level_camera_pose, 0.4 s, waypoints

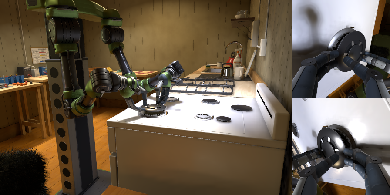R -22 244 908, 48 79 38, -62 61 -48, 10, tips 0 -13 145, 12 14 147, -12 14 147. L 56 245 994, -32 80 -52, -42 -61 -68, 10, tips 0 13 145, 12 -14 147, -12 -13 147. Base. Camera 1205, -1 22 97, 100 3 0
R494561477548579538438561452010t500500500i500500500m500500500 L514561498468580448458439432010t500500500i500500500m500500500 B500500500

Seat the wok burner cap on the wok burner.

R495562478548579539438562452000i500489497m500492497 L513562498468579448458439433000t500499500i500509496m500509497
